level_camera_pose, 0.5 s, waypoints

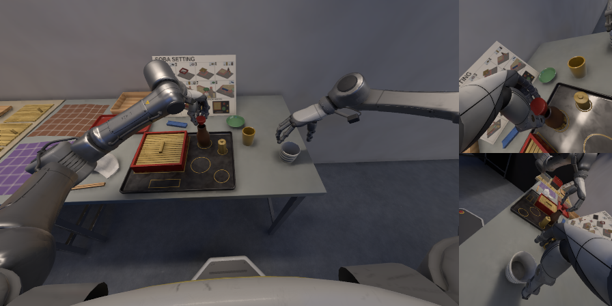R 258 451 444, -1 100 0, -100 -1 4, 102, tips 9 -8 134, 25 110 135, 7 111 135, -11 111 132. L -120 412 525, 0 100 0, -50 0 -87, 35, tips 14 -24 134, 25 -76 135, 6 -74 135, -11 -70 131. Base. Head -3 50. Camera 1387, 0 77 64, 100 0 0
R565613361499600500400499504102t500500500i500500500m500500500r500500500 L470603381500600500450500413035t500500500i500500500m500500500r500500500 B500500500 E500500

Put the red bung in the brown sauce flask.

Rr500499500 L470605381500600500451500413020t501492499i499507498m500501500
